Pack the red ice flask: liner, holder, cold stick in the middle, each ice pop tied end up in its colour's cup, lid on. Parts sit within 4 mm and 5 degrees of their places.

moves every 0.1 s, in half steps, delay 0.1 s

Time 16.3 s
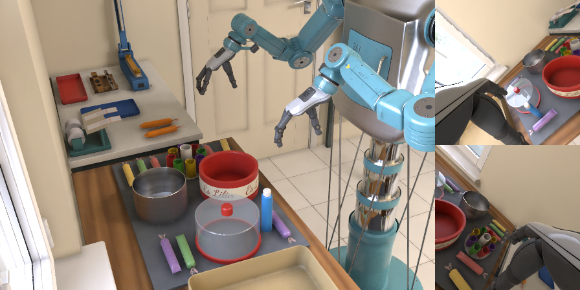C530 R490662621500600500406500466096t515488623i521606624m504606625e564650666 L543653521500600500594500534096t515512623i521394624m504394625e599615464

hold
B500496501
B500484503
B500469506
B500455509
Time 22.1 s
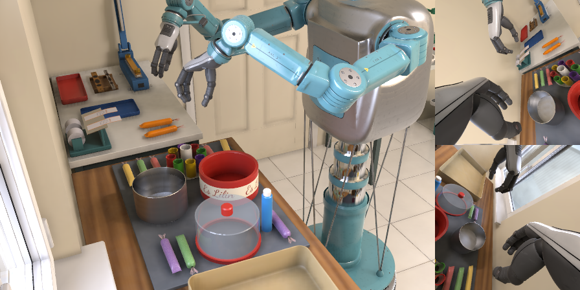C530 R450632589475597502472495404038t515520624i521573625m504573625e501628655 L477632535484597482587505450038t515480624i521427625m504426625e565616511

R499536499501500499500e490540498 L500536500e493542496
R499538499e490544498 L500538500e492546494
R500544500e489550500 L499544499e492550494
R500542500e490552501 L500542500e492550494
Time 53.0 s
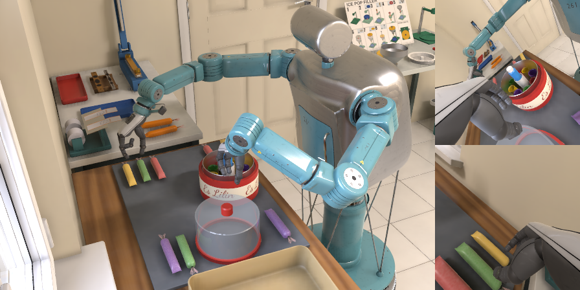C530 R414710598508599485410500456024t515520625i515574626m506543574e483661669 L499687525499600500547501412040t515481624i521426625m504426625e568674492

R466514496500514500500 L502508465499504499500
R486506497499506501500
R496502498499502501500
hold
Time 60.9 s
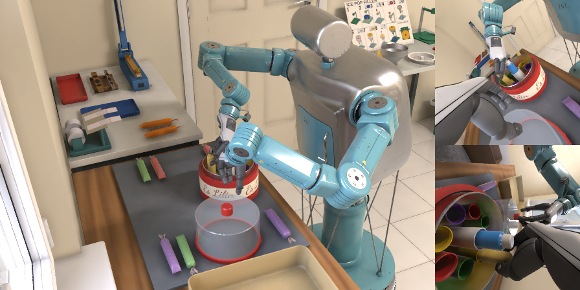C530 R484693559439578483524497403010t516529624i516564626m506544568e484647659 L500689519500600500545500410044t515485625i521420627m504430623e569673491

Lt500524497i495478497m502521456
Lt500516497m501509470
hold
Lm500500495
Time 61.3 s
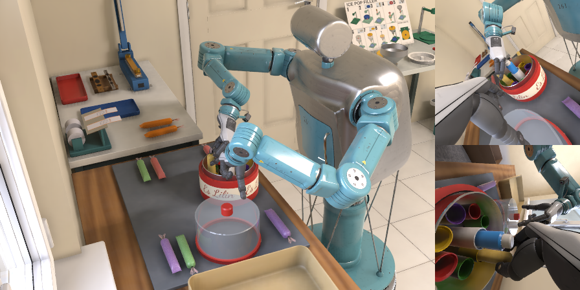C530 R484693559439578483524497403010t516529624i516564626m506544568e484647659 L500689519500600500545500410070t515511623i515396624m506456577e569673491

hold
Rt500502500i500498500 L496498498500498500500t500491501i500505501
Rt499500500i500499500 L487496495499492501500t500485501i500511501
R500498500t500499500i500501500 L473494489499482501500t500484501i500512501
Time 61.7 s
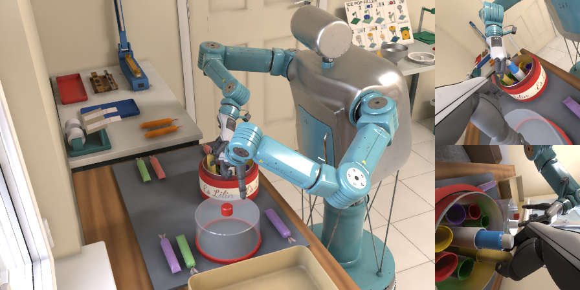C530 R484693559439578483524497403011t516529624i516565626m506544568e484647659 L499688519500600500546500411066t515508624i515398625m506456574e569673491

Rt500498500i500502500 L459490483497472503500t500487500i500513500
R500486500t500498500i500503500 L450490479496466501500t500487500i500513500
R504468502t500497500i500503500 L448492477496462501500t500486500i500513500
R504444507t500498500m500500502 L450496479494462503500t500486500i500513500
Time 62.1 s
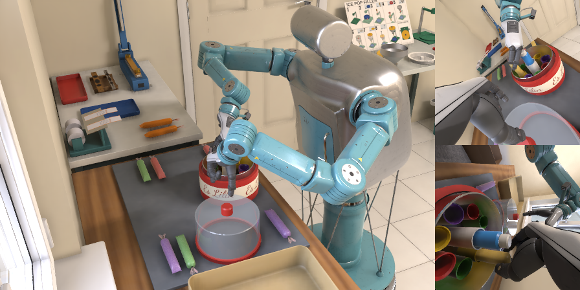C530 R484691559439578483524497403014t515526624i516567626m506544568e484647659 L490687515500600498563498422040t515490624i515415625m506456574e566671492

R502424517502500496500 L450502479494462503500t500489500i500512500
R485422539506498486500m500500502 L448512480494462503500t500499500i500503500
R463446568509498472500m500500502 L450518479496462504500t501492499i501509499m500500498
R448470588511498465500m500500502e504498589 L448522480494464503500t500499500i500503500m500500501
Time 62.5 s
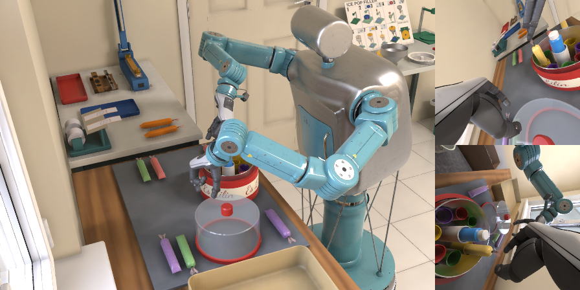C530 R483677565445582485524498403016t515525624i516569626m506544570e486639664 L480688510500600494582497443024t515480624i515426625m506456574e562669495

R443488597511496462500m500500502e505514584 L448524480494464503500t500497500m500500501
R442496599512496461500m500500502 L450522479494462503500t500495499i500506499m501500500
R442506599514496459500m500500502 L450526479494462503500t500500501i500501500m500500501
R443510597512496461500m500500502 L448524480494462503500t500494499i500506499m500500499
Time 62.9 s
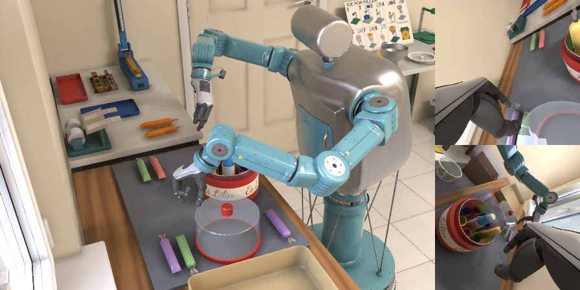C530 R472675586469595491526499403016t515525624i516569626m506544573e487641681 L469693506500600490594496467016t515475624i516432625m506456574e558669498

R443512597512498461500 L451524480494462503500t499502501i499497501m500500501
R449510586511498465500e501514516 L451524480496462504500t500502500
R463508563509498475500 L450526479496464504500
R479506536506498486500 L454528480494464503500i500499500
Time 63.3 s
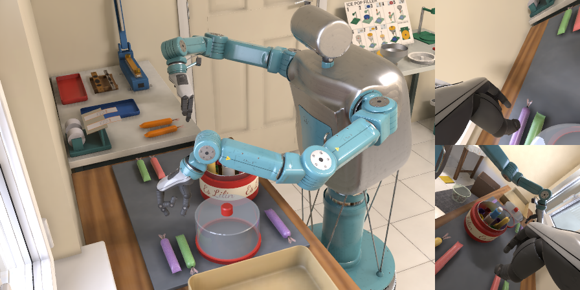C530 R462677605495600498528499404016t515525624i516569626m506544574e487647688 L458698501502599488600497494017t515476624i515430626m506456574e551668504

R491502517 L465534486494462503500
L476542492494462503500
L487550495494464503500
L494548497496470501500
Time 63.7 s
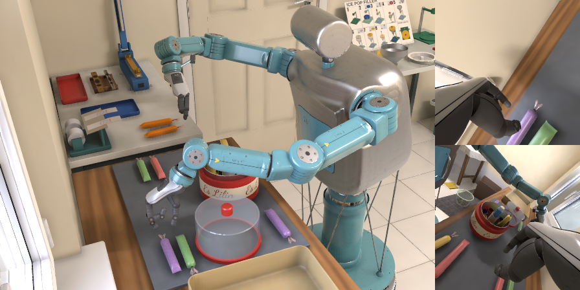C530 R460677608499600499529500404016t515525624i516569626m506544574e487648688 L452706498504599485598499521019t515477624i515430625m506456575e545668512

L497538500496478501500
L499520501499486501500
hold
L501502499
